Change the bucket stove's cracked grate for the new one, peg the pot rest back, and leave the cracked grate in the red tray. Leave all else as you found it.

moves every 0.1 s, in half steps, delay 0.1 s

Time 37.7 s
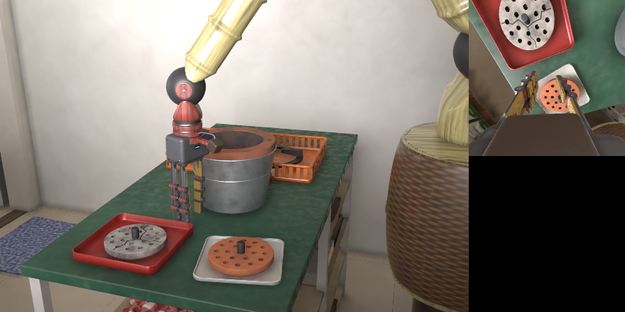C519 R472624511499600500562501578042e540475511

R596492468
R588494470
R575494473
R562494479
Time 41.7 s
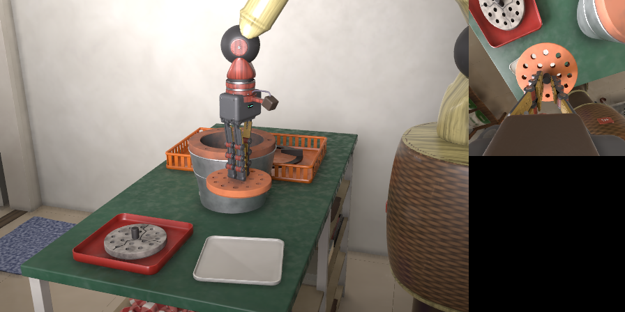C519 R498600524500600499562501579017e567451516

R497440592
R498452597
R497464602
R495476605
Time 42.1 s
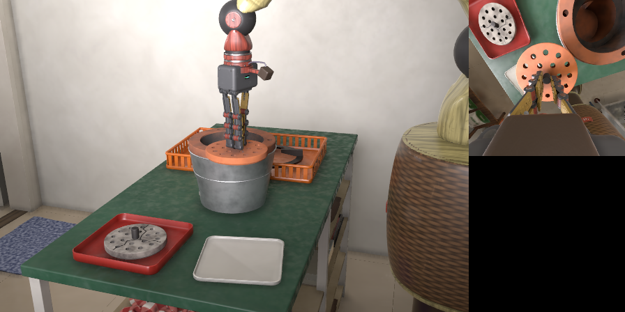C519 R497590544500600499562501579017e570448524

R497488606
R496492608
R497494606
R498494604
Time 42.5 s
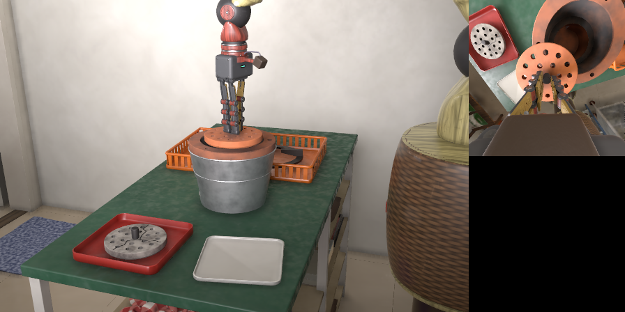C519 R495589567500600499562501579017e568451535

R499494595
R498492585
R499494569
R499494552
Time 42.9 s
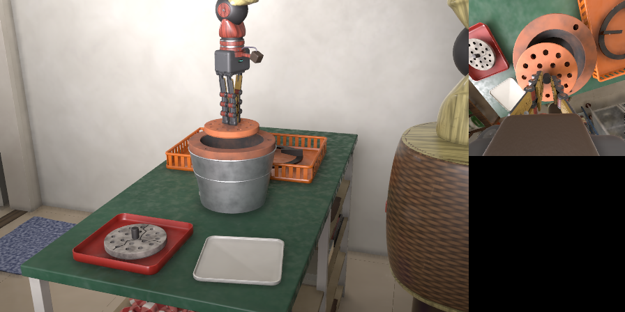C519 R494589585500600499562501579017e566455544

R501498532
R501500517
R503500507
hold
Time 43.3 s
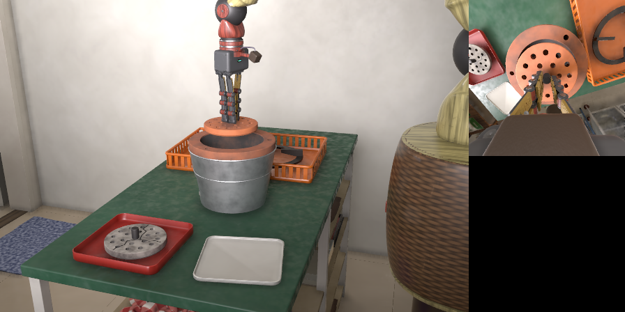C519 R493591590500600500562500579017e565457546

hold
hold
R503510499
R504530498501500498500
R506552499
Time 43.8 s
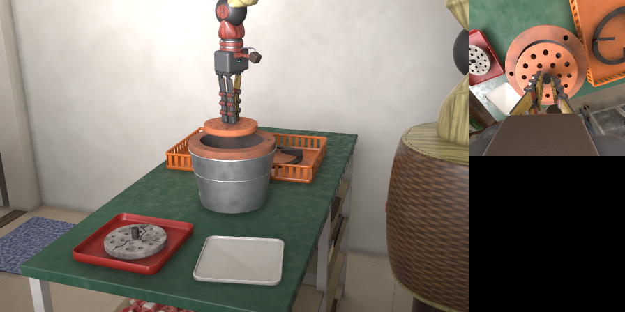C519 R494593590500600500562500579017e564458547

R503564499498500499500
R504564501
R504554501
R504540498
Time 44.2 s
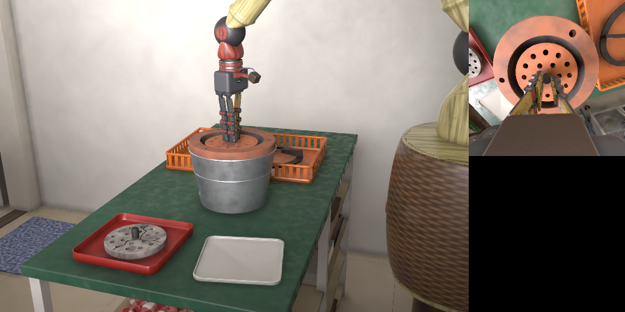C519 R494607590501600499562500579017e558466550

R504530498
R503520499
R503516499500500500525
R502506501
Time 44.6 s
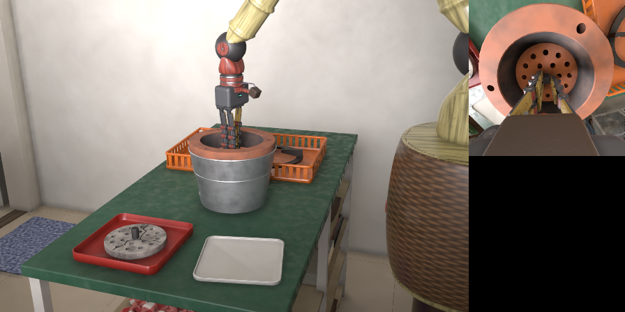C519 R494614589501600499562500579017e556469551

hold
hold
hold
hold
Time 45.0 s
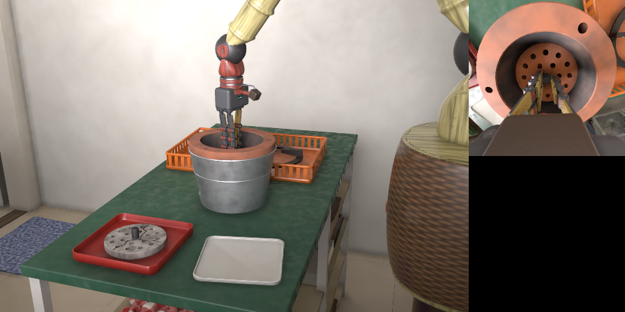C519 R494615589501600499562500578021e555470552

hold
hold
hold
hold
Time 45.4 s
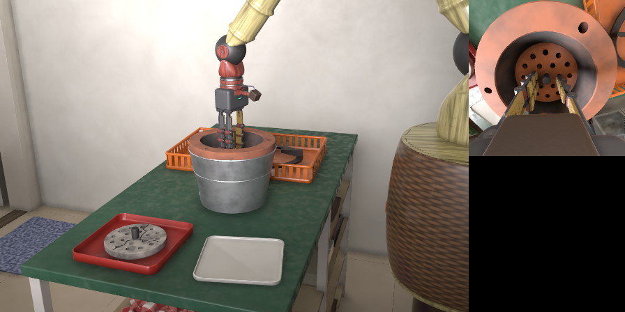C519 R494615589501600499562500578042e555470552

R502482501
R502462501
R503436499
R506418502500500500540
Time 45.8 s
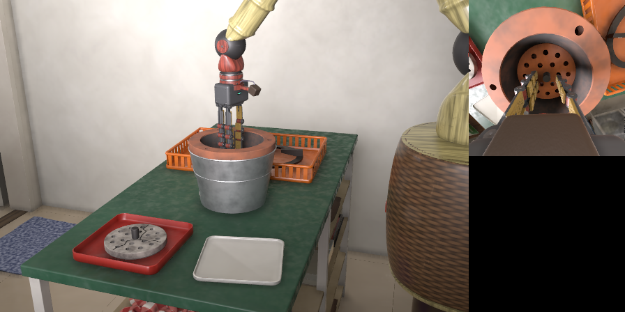C519 R494608589501600499562500579042e558466550

R513408521500500500540
R522416543500500500540
R531446569500500500540
R541478590500502500540
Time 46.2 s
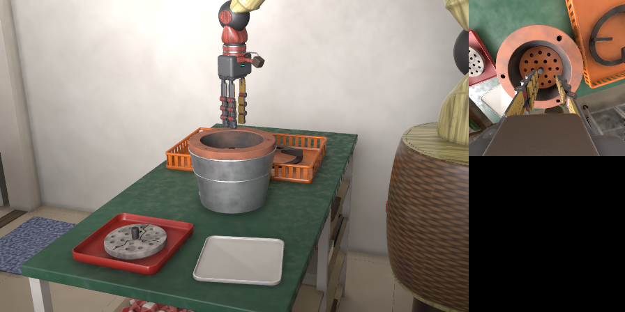C519 R497593596500600500562500579043e565459549

R544498599500502500540
R544502599500500500540
R545506598501500498537
R545506598
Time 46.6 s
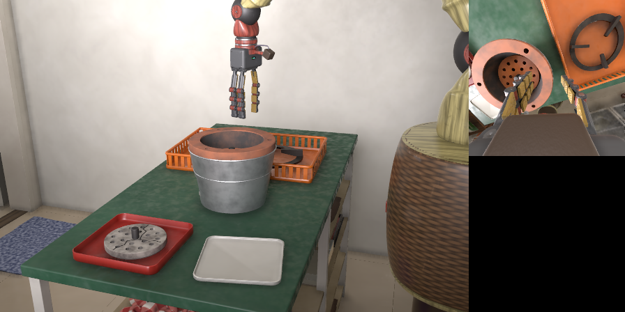C519 R506593620500600499562500578076e569462562

R543516594
R541528590502500501500
R536550579
R531566566
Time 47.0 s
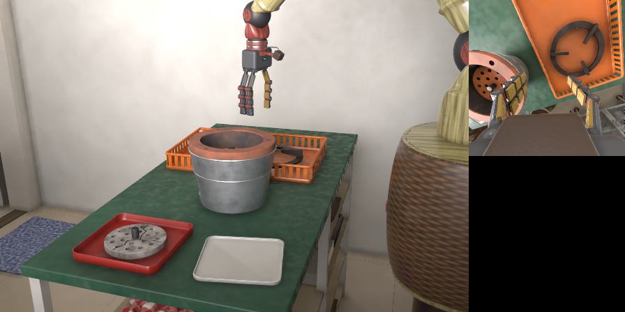C519 R515600640500600499562501578095e571470574

R522576546
R514574529
R508564513
R504550505
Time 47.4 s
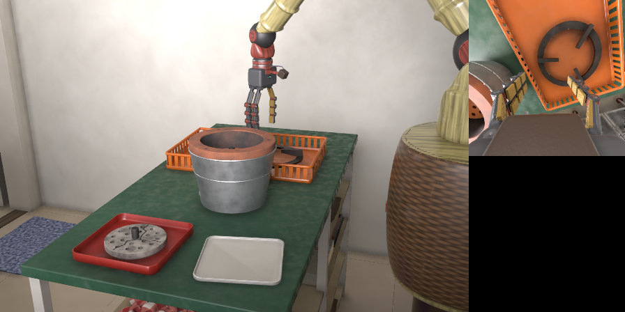C519 R518616648500600499563501578095e569481582

R503532502
R503518499
R501506498
hold
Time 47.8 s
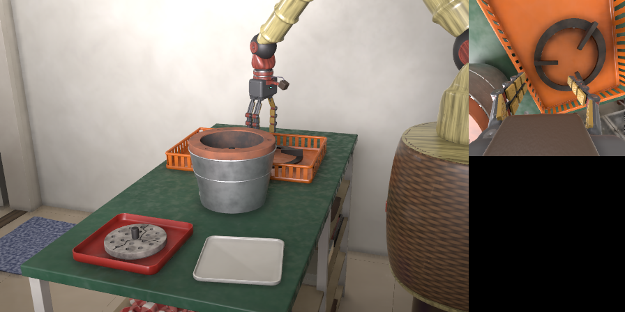C519 R518621649500600500562500578095e568485584

hold
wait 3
R499496494
hold
hold
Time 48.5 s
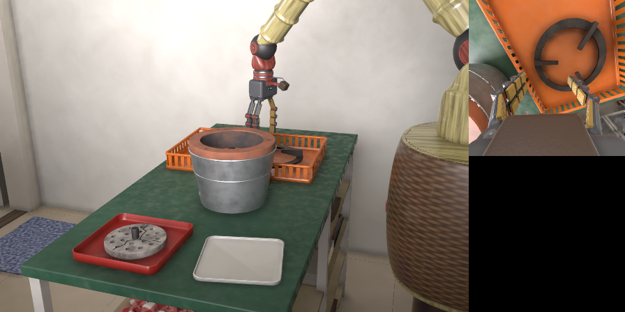C519 R518621648500600500562500578095e568485584

hold
R494510501
R489524505
R483542511
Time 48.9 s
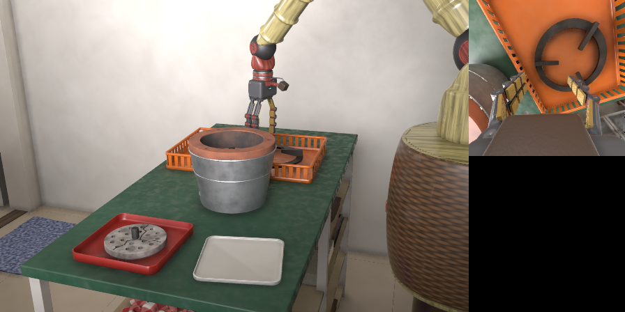C519 R518622649500600500562500578095e567486584

R480550516
R483552511
R489546505
R496542499
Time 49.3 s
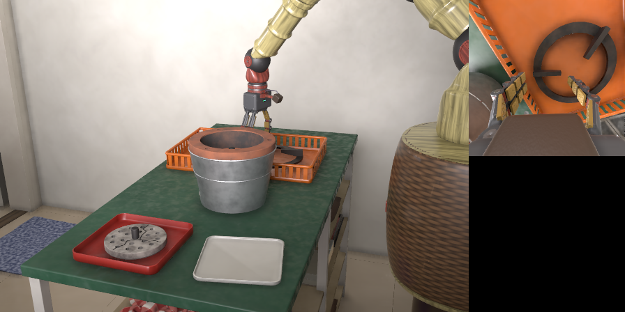C519 R513635652500600499562500578095e563498589

R498538499502500501460
R501528498502500501460
R501516498502500501460
hold
